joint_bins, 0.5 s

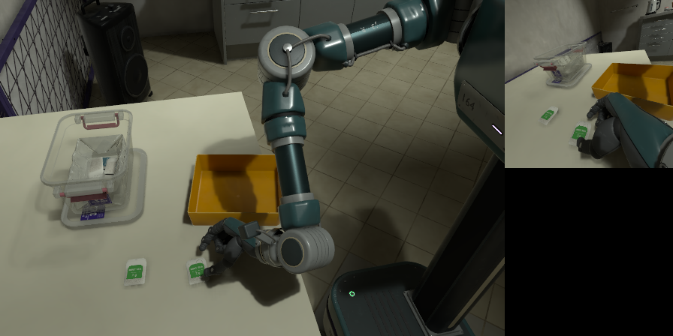R joints 82 0 -125 84 -135 98 23, 578 17 785, 73 4 -69, 5 -100 0, 26, tips 15 19 124, 16 75 125, 6 44 75, -10 40 66, -21 39 60. Torso joints 656. Camera 574 444 1432, -14 -71 -69, -98 20 0

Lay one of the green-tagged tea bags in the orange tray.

110 125 135 98 112 119 114 42 128 133 128 128 123 128 128 128 128 128 128 128 128 128 128 128
